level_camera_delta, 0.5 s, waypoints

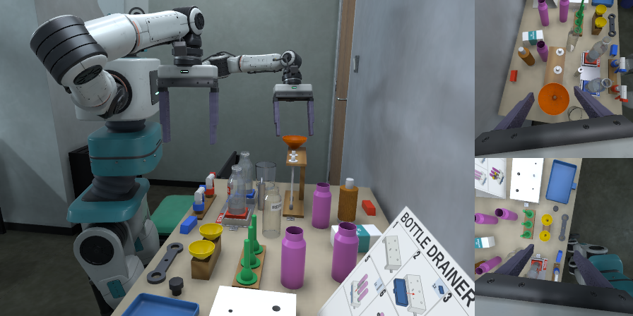R -114 179 776, -1 100 -7, -98 0 18, 103. L 196 245 1133, 2 92 -39, -100 -1 -8, 103. Base. Camera 483, 0 28 96, 100 1 0

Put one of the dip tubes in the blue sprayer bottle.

R500500500 L488494435494477498500 B500500500
